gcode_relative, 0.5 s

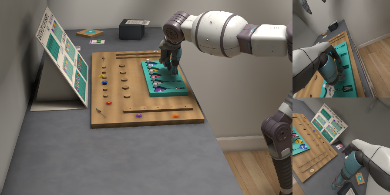R 537 -546 283, 0 0 -100, 100 0 0, 119, tips 21 -14 152, 30 130 154, 6 130 155. L 641 -135 44, -2 -6 -100, 17 98 -6, 7, tips 24 -39 134, 26 -78 136, 9 -54 92. Camera 1542 1374 696, -43 -81 -40, -88 47 0

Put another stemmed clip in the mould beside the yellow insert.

T2 G91 G1 X34.0 Y-82.4 Z22.8 A0.1 B0.3 C20.9 S7.3
